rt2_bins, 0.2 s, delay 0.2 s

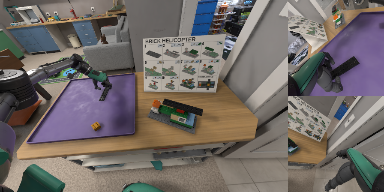R 390 -303 357, 0 0 -100, 100 -1 0, 96, tips 15 -12 123, 21 106 124, 4 106 125, -13 107 122, -28 104 102. L 546 484 21, -1 0 -100, -28 96 0, 27, tips 16 -18 107, 16 -76 108, 7 -43 74, -10 -41 66, -21 -39 60. Base. Camera 180 33 459, 63 30 -71, 36 -93 -8

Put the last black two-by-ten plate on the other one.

0 128 128 128 128 128 128 0 128 128 128 128 128 128 128 128 128 128 128 128 128 128 128 128 127 124 128 127 128 184 128 128 128 128 128 128 128 128 128 128 128 128 128 128 128 128 128 128
